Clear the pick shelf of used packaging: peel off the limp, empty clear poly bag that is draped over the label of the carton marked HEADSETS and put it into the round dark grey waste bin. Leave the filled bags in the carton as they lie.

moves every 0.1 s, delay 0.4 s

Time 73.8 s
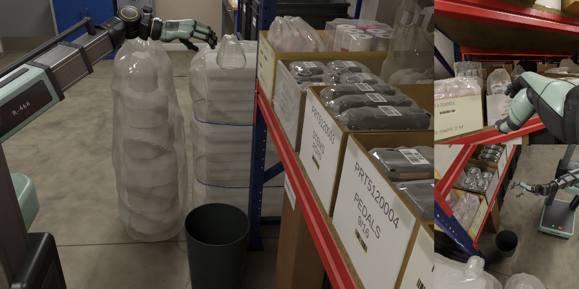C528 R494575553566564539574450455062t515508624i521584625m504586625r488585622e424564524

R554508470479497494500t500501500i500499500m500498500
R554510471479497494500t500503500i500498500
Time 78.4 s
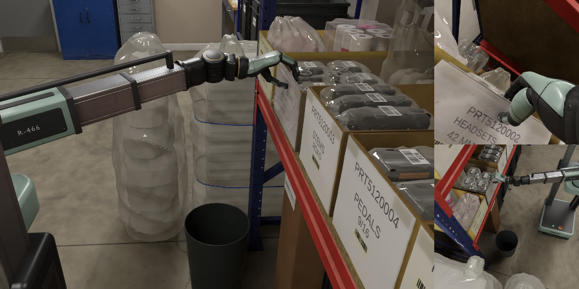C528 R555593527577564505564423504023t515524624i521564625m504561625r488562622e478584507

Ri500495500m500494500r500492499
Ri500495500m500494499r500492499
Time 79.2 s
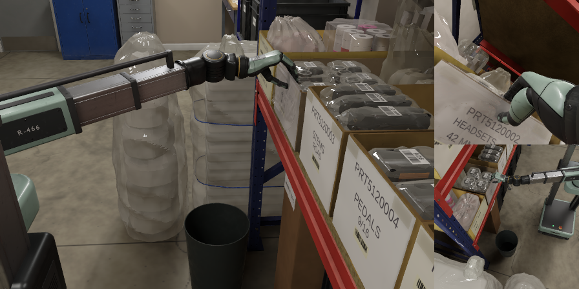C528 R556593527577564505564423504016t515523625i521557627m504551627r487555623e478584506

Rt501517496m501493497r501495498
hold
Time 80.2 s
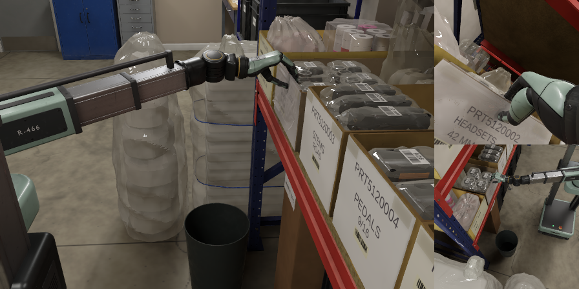C528 R555593527576564505564423505013t515525625i521556626m504551627r487556623e478584506

R491471500
R488463500
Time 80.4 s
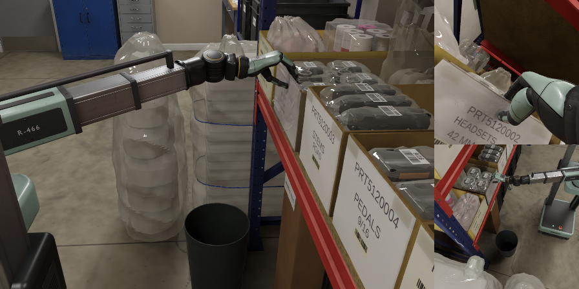C528 R555593527576564505564424505013t515525625i521556626m504551627r487556623e478584506

R486457500i500496499
R483453501
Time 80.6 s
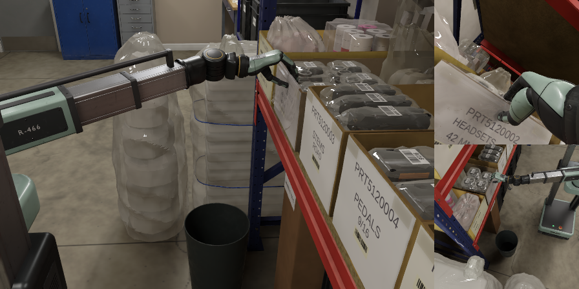C528 R556593527576565505564424504013t515525625i521555626m504550627r487555623e478583506

R474455505500498500500i500496499m500498499
R463462509500497500500t501507498i500495499
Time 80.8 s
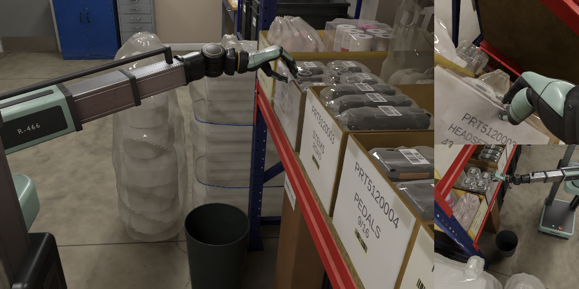C528 R554588527577564505564423504003t515531624i520550624m504549626r487552621e477579506

R452476514500495500500
R446490517500493499500
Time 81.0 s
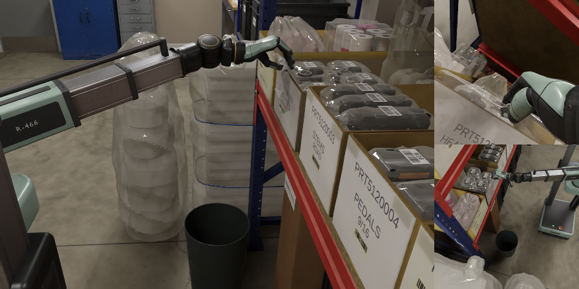C528 R553582527577564505564423504000t515536623i520549624m504546624r488551621e475574506

R447508523500492499500t501508498i499495498
R452523527500491500500
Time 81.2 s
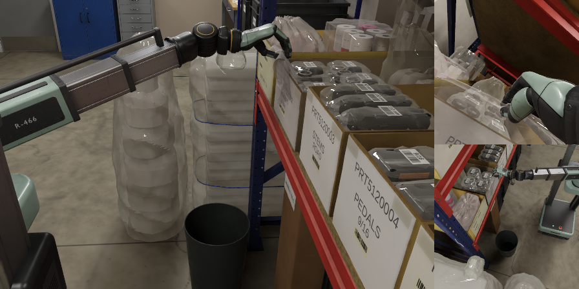C528 R549572527577564505564423504000t515536623i521549624m504546624r488551621e472567506

R462536532500492500500
R470543534500492500500i500494498
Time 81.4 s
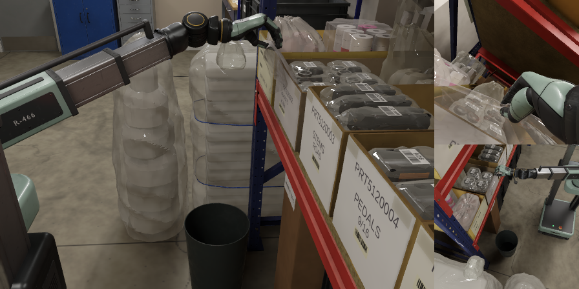C528 R541567529577564507564423506000t515536623i521549625m504545624r488551621e465563506

R478548535500492500500
R482550535500492501500
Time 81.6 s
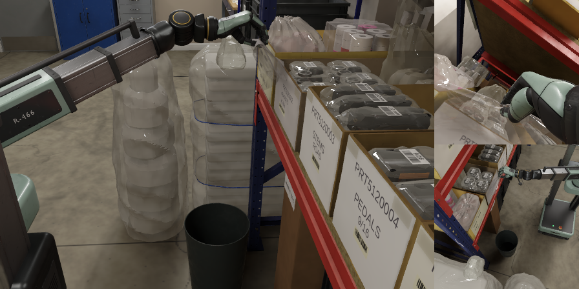C528 R534567531577563510563423508000t515536623i521549625m504545624r488551621e457563506

R487552535500493501500
R489553535500493501500t501508498
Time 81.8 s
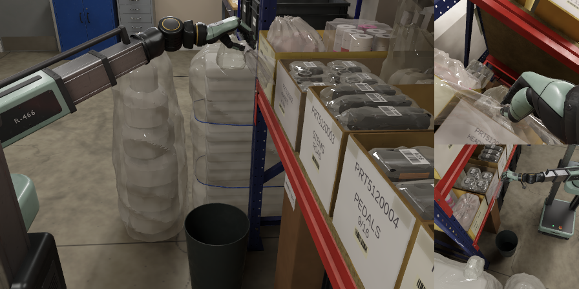C528 R524573538576563514562423512000t515537623i521549625m504546624r488551621e450568508

R491554535500493500500
R492554534500493500500
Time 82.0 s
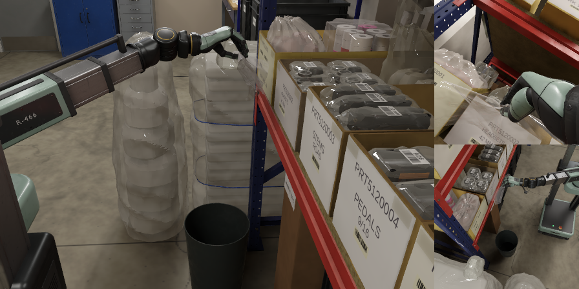C528 R519581544576563518561422515000t515537623i521549625m504546624r488551621e447575510

R493554534500493500500i499494497
R493554534500494501500t501508497
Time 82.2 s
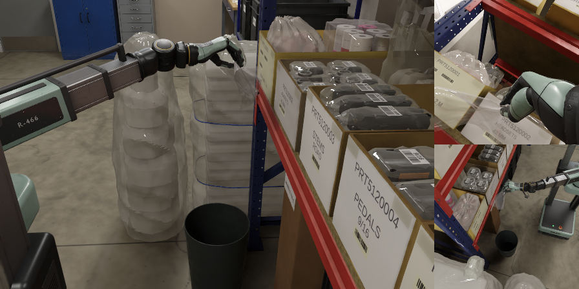C528 R517588548575563520561423517000t515537623i522549625m504546624r488551621e446583513

R492554534500494501500
R492553534500494501500
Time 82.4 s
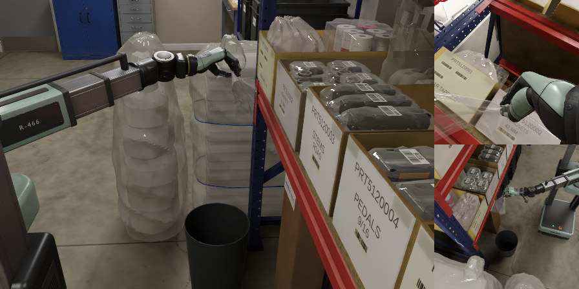C528 R516597554574563523560423519000t515537623i522549625m504546624r488551621e445590517

R492553534500493500500t501508498
R493553534499493500500
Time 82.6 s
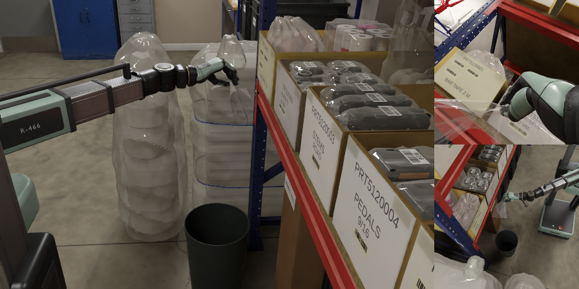C528 R514607560573563526559422522000t515537623i522549625m504546625r488551621e445598520

R493554534499493500500
R493554534500493501500
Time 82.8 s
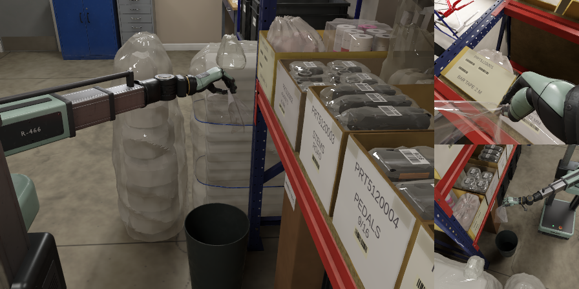C528 R512619568572563530558423524000t515537623i522549625m504546625r488551621e445606524

R492553533500494501500
R493550531500494501500
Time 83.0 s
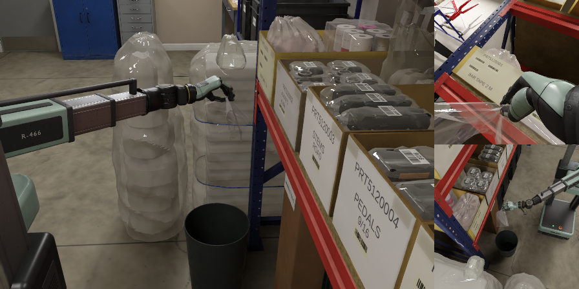C528 R511628574570563532557423526000t515537623i522549625m504546625r488551621e445614528

R494542526500495500500
R496532521500496500500
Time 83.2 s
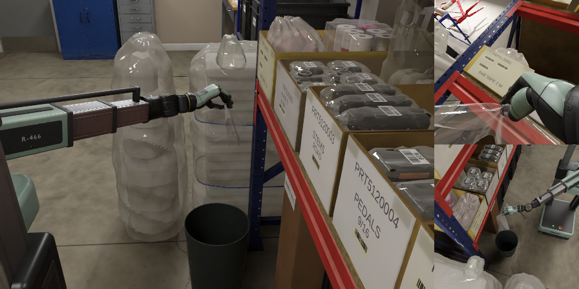C528 R510635578570563534556423529000t515538623i522549625m504546625r488551621e445622532

R497519513
hold
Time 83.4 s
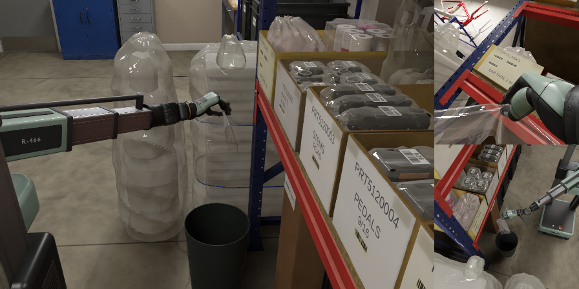C528 R509645584568563537555423531000t515538623i522550625m504546625r488551621e446630536

hold
hold
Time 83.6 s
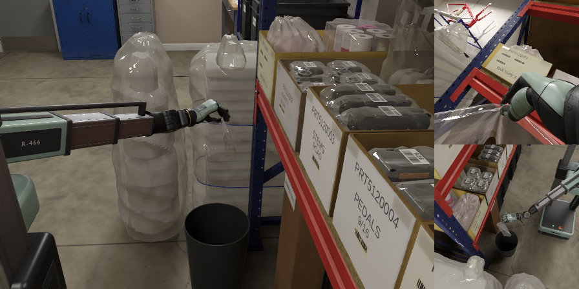C528 R507655591566564540554423533000t515538623i522550625m504546625r488551621e446637539

hold
hold
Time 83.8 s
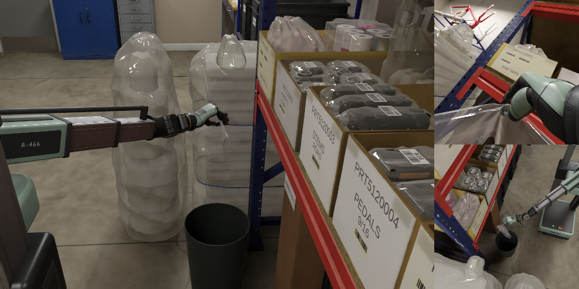C528 R507659593566563541554423534000t515538623i522550625m504546625r488551621e446641542

R500500500
R501500499
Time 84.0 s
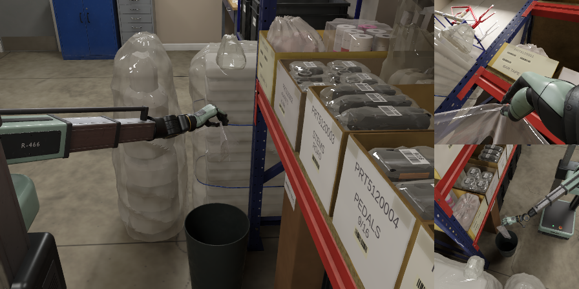C528 R506660594565563541554423534000t515538623i522550625m504546625r488551621e446642542

hold
hold
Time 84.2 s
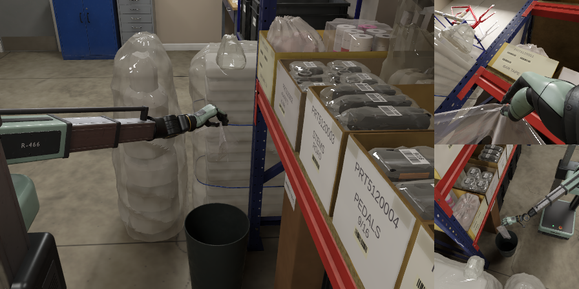C528 R506660594565564541554423534000t515538623i522550625m504546625r488551621e446642542

hold
hold
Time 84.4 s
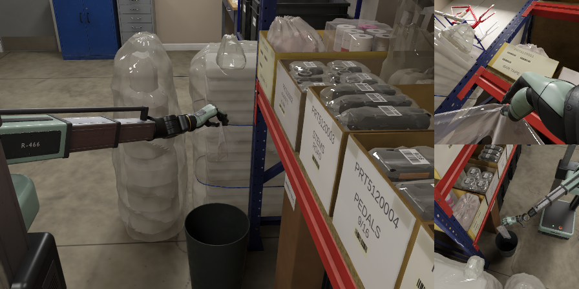C528 R506660594565564541554423534000t515538623i522550625m504546625r488551621e446642542

hold
hold
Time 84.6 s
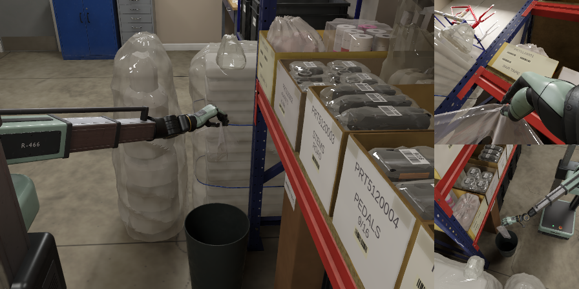C528 R507660594565564541554423534000t515538623i522550625m504546625r488551621e446642542

hold
hold
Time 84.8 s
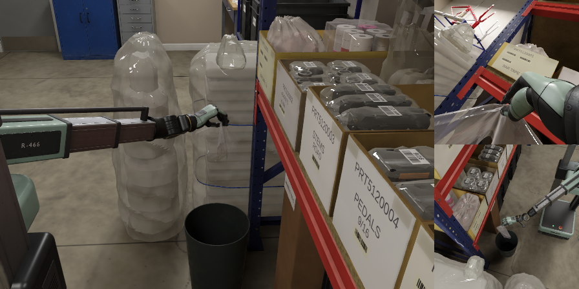C528 R507660594565564541554423534000t515538623i522550625m504546625r488551621e446642542

hold
R499502501
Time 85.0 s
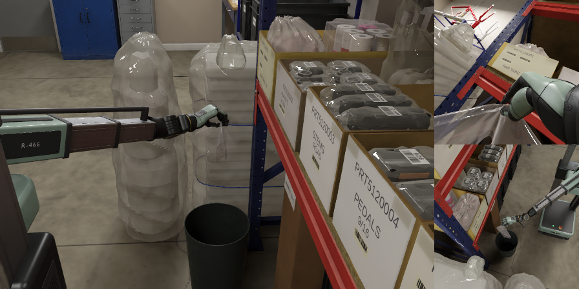C528 R507660594565564541554423534000t515538623i522550625m504546625r488551621e446642542

R499506501e501506500
R499511501e501511500
R500516500e501516500
R500520500e501521499
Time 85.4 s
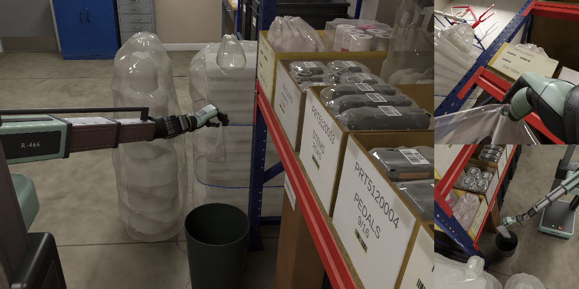C528 R507660594565564541554423534000t515538623i522550625m504546625r488551621e446642542

R500525500e501526499
R500530500e501530500
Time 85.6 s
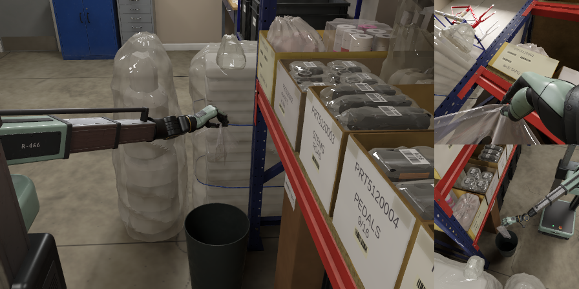C528 R506662594565564541554423534000t515538623i522550625m504546625r488551621e446642542

R500534500e501533500
R500533500e501532500
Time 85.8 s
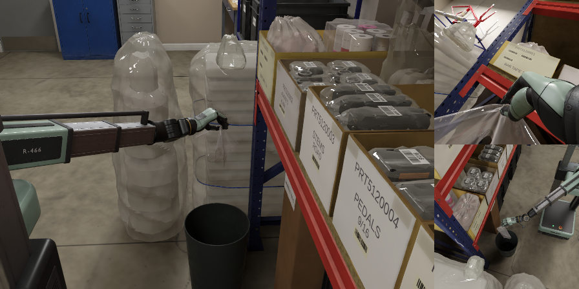C528 R507665594565564541554423534000t515538623i522550625m504546625r488551621e446645542

R500530501e501530500
R499525501e501526499
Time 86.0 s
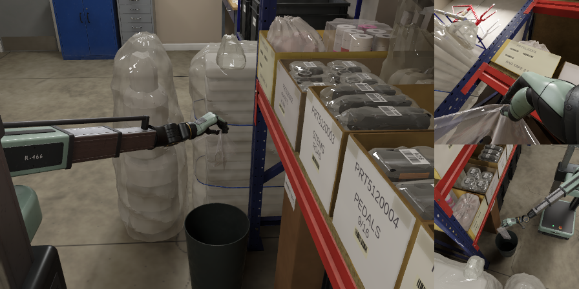C528 R507668594565564541554423534000t515538623i522550625m504546625r488551621e446650542

R499524501e500525500
R499525500e500526499
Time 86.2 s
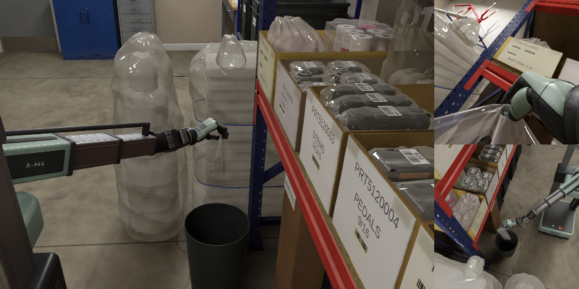C528 R507676594565564541554423534000t515538623i522550625m504546625r488551621e446655542

R500527500e501527500
R500527500e501528499
